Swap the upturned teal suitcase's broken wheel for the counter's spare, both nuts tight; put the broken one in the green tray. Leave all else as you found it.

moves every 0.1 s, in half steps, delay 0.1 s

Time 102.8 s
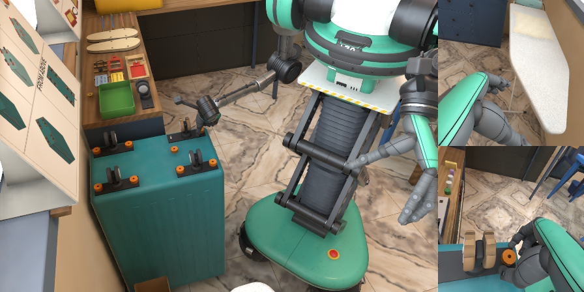C543 R477708499475597506524500597019t515523624i515571625m507544574r490541566l478540559e551656520 L563614346433571477449479583096t515512623i521394624m504394625r487393622l472396602e663596369

Rt500499500i500501500
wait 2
Rt500501500i500499500
R502500502500498500500t500507499i500493499m500500499
Rt500502500i500498500m499500500
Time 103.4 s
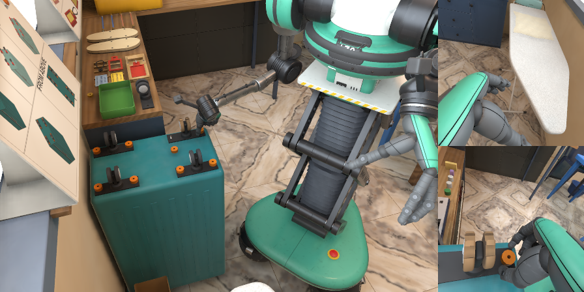C543 R477707499475597506524500597020t515523624i515571625m507544574r490541566l478540559e551656520 L563614346434571477449479583096t515512623i521394624m504394625r487393622l472396602e663596369

Rt500504500i500496500
Rt500498500i500497500m500500501
Ri500496500
Rt500498500i500496500
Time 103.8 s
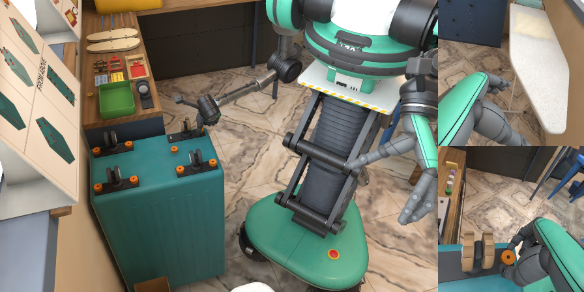C543 R477707499475597506523500597014t515525624i515566625m506544574r490541566l478540559e552655520 L563614346434571477449479583096t515512623i521394624m504394625r487393622l472396602e663596369

Ri500496500
Ri500496500
Rt500501500i500499500
Rt501516496i502485495m500500498r500500499l501500499
Rt503530489i505472487m500500497r500500497l501500497
Rt504538483i507464480m500500497
